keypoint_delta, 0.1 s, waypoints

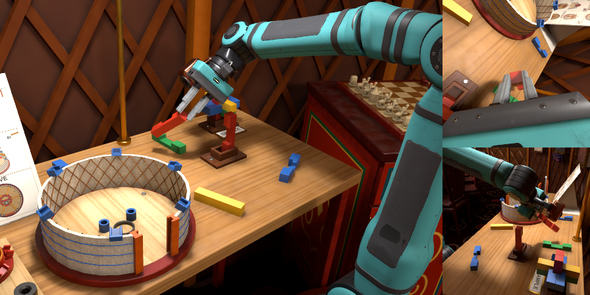R -56 466 1033, -59 72 -37, -74 -66 -12, 23. Camera 611, 3 48 88, 100 -7 0

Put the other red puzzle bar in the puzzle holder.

R532474503488482483518520506
